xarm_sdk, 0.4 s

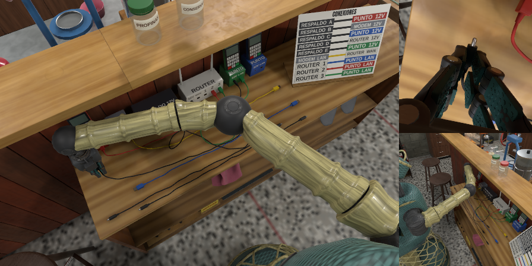R 810 308 61, -1 0 -100, -2 -100 0, 10. Base. Camera 293 189 958, 40 -26 -88, -59 -81 -3
arm.set_servo_cartesian([810.0, 308.5, 61.2, 179.7, 0.3, -1.3])
arm.set_gripper_position(79)
base.move(0.0, 0.0, 0.0)

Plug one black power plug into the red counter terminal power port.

arm.set_servo_cartesian([856.2, 297.5, 49.7, 179.6, -0.2, -6.3])
arm.set_gripper_position(0)
